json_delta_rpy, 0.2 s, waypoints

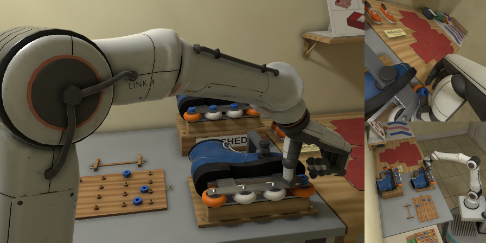R 553 -391 91, 0 0 -100, 57 -82 0, 17, tips 21 38 155, 25 91 156, 9 62 105, -14 57 94, -30 56 85. Base. Camera -110 -239 516, 90 20 -38, 19 -98 -5

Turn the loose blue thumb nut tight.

{"arm": {"position": {"x": 4.0, "y": 20.1, "z": 0.0}, "rotation": {"roll": -0.4, "pitch": -0.1, "yaw": -0.1}, "grip": 0.09, "thumb": {"thumb_x": 2.9, "thumb_y": 4.3, "thumb_z": -0.7}, "index": {"index_x": 0.0, "index_y": -0.5, "index_z": 0.0}, "middle": {"middle_x": -0.1, "middle_y": 0.1, "middle_z": 0.3}, "ring": {"ring_x": -0.2, "ring_y": 0.8, "ring_z": -0.4}, "little": {"little_x": 0.5, "little_y": 0.1, "little_z": 0.1}}, "base": {"forward": -0.1, "left": 0.7, "turn_left": 0.0}}
